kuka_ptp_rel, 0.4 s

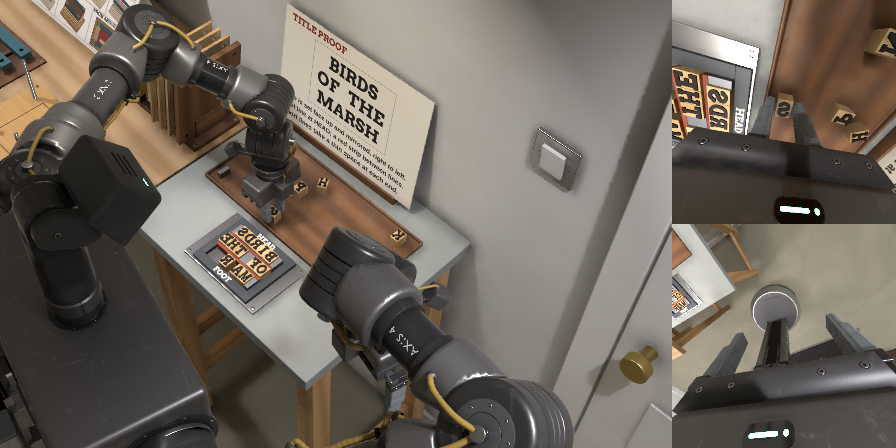R joints 132 31 -89 136 -77 41 -159, 344 -177 1259, 0 0 -100, 0 -100 0, 110. L joints 84 48 -113 92 -63 -5 60, 499 389 877, 0 0 -100, 96 28 0, 27. Torso joints 830. Camera -18 -676 2347, 33 52 -79, 86 -51 1

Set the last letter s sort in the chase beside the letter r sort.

R: PTP_REL {A1 -0.02, A2 -0.01, A3 -0.04, A4 -0.07, A5 -0.03, A6 -0.02, A7 -0.09}
L: PTP_REL {A1 -0.09, A2 -0.12, A3 -0.02, A4 -0.25, A5 0.05, A6 0.06, A7 -0.09}
L: GRIP(0.0)
